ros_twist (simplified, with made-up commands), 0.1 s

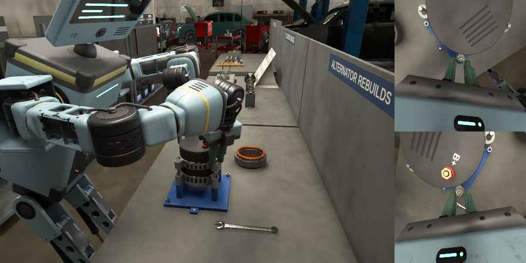R 524 -136 1000, -13 17 -98, 79 62 0, 19. L 406 -6 1001, 13 -16 -98, -78 -62 0, 19. Base. Camera 569 -885 1397, -12 92 -38, 99 12 -2

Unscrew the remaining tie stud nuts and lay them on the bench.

right_twist: {linear: {x: -0.020, y: -0.001, z: -0.001}, angular: {x: 0.02, y: 0.04, z: -1.87}}
right_gripper: {position: 0.019}
left_twist: {linear: {x: 0.016, y: 0.005, z: -0.010}, angular: {x: 0.01, y: 0.02, z: -1.82}}
left_gripper: {position: 0.019}
cmd_vel: {linear: {x: 0.000, y: 0.000}, angular: {z: 0.00}}
